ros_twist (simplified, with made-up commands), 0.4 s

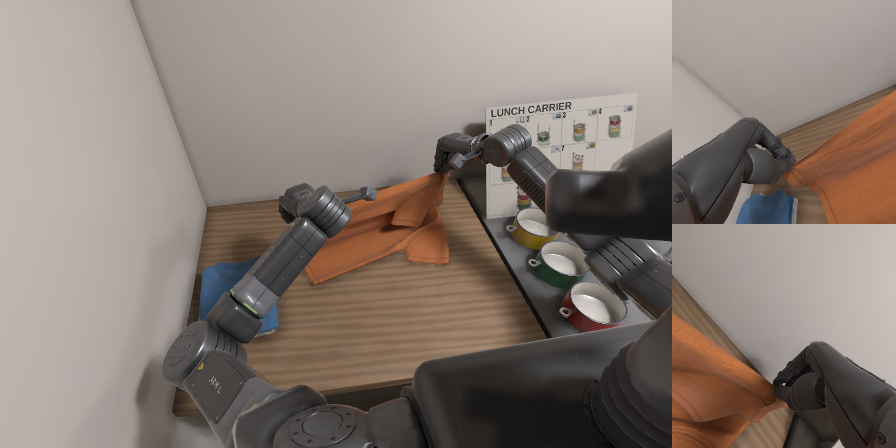R 705 -153 165, 30 10 -95, 90 29 31, 0, tips 15 40 125, 22 50 126, 3 48 125, -12 47 122, -27 49 110. L 590 208 165, 30 9 -95, -91 -28 -31, 0, tips 14 -45 124, 22 -49 125, 7 -53 127, -12 -46 122, -28 -49 109. Base. Camera -63 216 764, 72 -8 -69, -16 -99 -4

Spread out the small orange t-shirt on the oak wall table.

right_twist: {linear: {x: -0.043, y: -0.015, z: -0.050}, angular: {x: 0.02, y: -0.11, z: 0.00}}
right_gripper: {position: 0.000}
right_thumb: {thumb_x: 0.000, thumb_y: 0.000, thumb_z: 0.000}
right_index: {index_x: 0.000, index_y: 0.000, index_z: 0.000}
right_middle: {middle_x: 0.000, middle_y: 0.000, middle_z: 0.000}
right_ring: {ring_x: 0.000, ring_y: 0.000, ring_z: 0.000}
right_little: {little_x: 0.000, little_y: 0.000, little_z: 0.000}
left_twist: {linear: {x: -0.043, y: -0.012, z: -0.051}, angular: {x: 0.04, y: -0.11, z: 0.01}}
left_gripper: {position: 0.000}
left_thumb: {thumb_x: 0.000, thumb_y: 0.000, thumb_z: 0.000}
left_index: {index_x: 0.000, index_y: 0.000, index_z: 0.000}
left_middle: {middle_x: 0.000, middle_y: 0.000, middle_z: 0.000}
left_ring: {ring_x: 0.000, ring_y: 0.000, ring_z: 0.000}
left_little: {little_x: 0.000, little_y: 0.000, little_z: 0.000}
cmd_vel: {linear: {x: 0.000, y: 0.000}, angular: {z: 0.000}}
